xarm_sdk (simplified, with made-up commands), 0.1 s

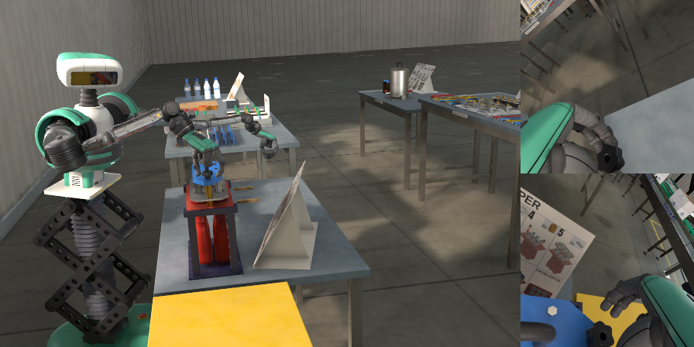R 570 -301 348, 1 -1 -100, 98 -18 1, 54, tips 15 12 125, 24 81 125, 6 81 125, -10 40 60, -22 40 54. L 616 650 155, 0 1 -100, -85 -53 -1, 24, tips 15 -26 124, 23 -65 125, 5 -65 125, -10 -43 56, -22 -41 51. Base. Camera 1010 -1846 799, -17 95 -28, 99 16 -5
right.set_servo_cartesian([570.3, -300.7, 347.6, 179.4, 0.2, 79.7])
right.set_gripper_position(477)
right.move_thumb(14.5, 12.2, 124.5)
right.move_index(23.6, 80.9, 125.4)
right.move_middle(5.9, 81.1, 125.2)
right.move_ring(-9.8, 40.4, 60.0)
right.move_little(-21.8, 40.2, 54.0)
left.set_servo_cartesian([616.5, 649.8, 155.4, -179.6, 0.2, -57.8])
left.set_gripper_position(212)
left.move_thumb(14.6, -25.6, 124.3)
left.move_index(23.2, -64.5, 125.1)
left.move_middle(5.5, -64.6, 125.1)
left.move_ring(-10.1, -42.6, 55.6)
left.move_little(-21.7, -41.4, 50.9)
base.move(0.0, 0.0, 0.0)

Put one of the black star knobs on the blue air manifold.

right.set_servo_cartesian([573.3, -301.3, 348.2, 179.4, 0.2, 79.7])
right.set_gripper_position(601)
right.move_thumb(15.4, 4.9, 124.4)
right.move_index(23.1, 88.0, 125.3)
right.move_middle(5.8, 88.3, 125.1)
right.move_ring(-9.9, 40.7, 62.5)
right.move_little(-22.0, 39.6, 55.8)
left.set_servo_cartesian([616.2, 649.8, 155.7, -179.6, 0.2, -57.8])
left.set_gripper_position(83)
left.move_thumb(16.1, -47.0, 118.2)
left.move_index(22.0, -54.0, 122.6)
left.move_middle(5.3, -53.8, 121.3)
left.move_ring(-10.5, -42.1, 56.1)
left.move_little(-21.0, -40.6, 51.8)
